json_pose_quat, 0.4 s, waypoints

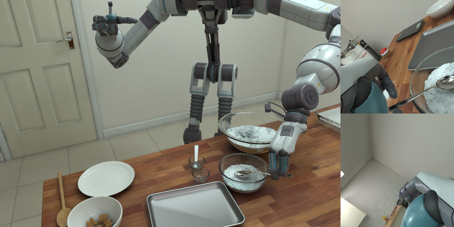R 632 -165 512, 27 96 7, 96 -27 10, 119, tips 21 -14 152, 30 130 154, 6 130 155. L 804 465 80, 18 8 -98, -97 19 -16, 13, tips 24 -34 134, 27 -79 136, 8 -55 89. Camera 1559 468 642, -81 -39 -43, -41 91 -6
{"right": {"position": [0.632, -0.165, 0.512], "rotation": [0.413, -0.521, -0.439, -0.605], "gripper": 0.119, "thumb": [0.021, -0.014, 0.152], "index": [0.030, 0.130, 0.154], "middle": [0.006, 0.130, 0.155]}, "left": {"position": [0.804, 0.465, 0.080], "rotation": [0.094, -0.637, 0.765, -0.028], "gripper": 0.013, "thumb": [0.024, -0.034, 0.134], "index": [0.027, -0.079, 0.136], "middle": [0.008, -0.055, 0.089]}}

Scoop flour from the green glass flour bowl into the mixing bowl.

{"left": {"position": [0.800, 0.473, 0.139], "gripper": 0.028, "thumb": [0.024, -0.026, 0.133], "index": [0.025, -0.090, 0.135], "middle": [0.008, -0.054, 0.092]}}
